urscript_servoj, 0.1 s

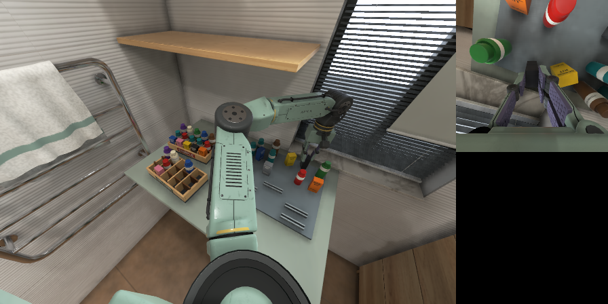R joints -22 105 93 82 -105 -89 -62, 778 -191 76, 0 0 -100, -6 100 0, 22. Torso joints 552. Base. Camera 235 22 546, 70 19 -69, 26 -96 0
servoj([-0.3889, 1.8270, 1.6307, 1.4247, -1.8349, -1.5512, -1.0852])
rq_move(209)
set_torso([0.552])
set_base([0.000, 0.000, 0.0000])

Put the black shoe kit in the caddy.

servoj([-0.3888, 1.8345, 1.6213, 1.4201, -1.8408, -1.5623, -1.0832])
rq_move(222)
set_base([0.000, 0.000, -0.0001])
